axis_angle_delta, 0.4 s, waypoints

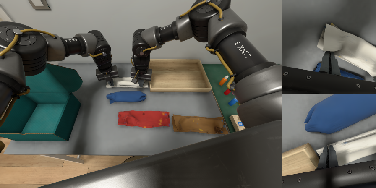R 565 -130 40, 5 -1 -100, 40 92 1, 2. L 615 47 40, 5 -2 -100, 1 -100 2, 2. Base. Head -14 55. Camera 121 -18 594, 56 -14 -82, -24 -97 0

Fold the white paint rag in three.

right position: -0.8 0.0 1.5; rotation: -0.42 0.32 -0.85 0.1; gripper: 0.4
left position: -0.8 0.3 1.5; gripper: 0.3
base: 0.0 0.0 0.0
